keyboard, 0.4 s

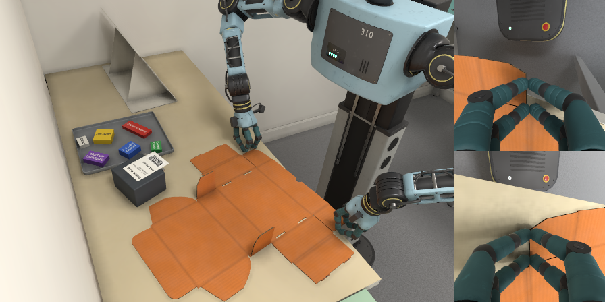R 105 839 1014, 20 94 -28, 56 -34 -75, 0, tips 19 -5 130, 19 8 131, -19 7 130, -19 -7 130. L 359 837 675, -21 94 28, 56 35 -75, 0, tips 18 5 130, 19 -8 130, -19 -6 130, -19 7 130. Base. Camera 858, 2 65 76, 100 -3 0

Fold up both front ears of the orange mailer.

R> d4 f5 s8 L> a5 f5 w6 index 0 -1 0
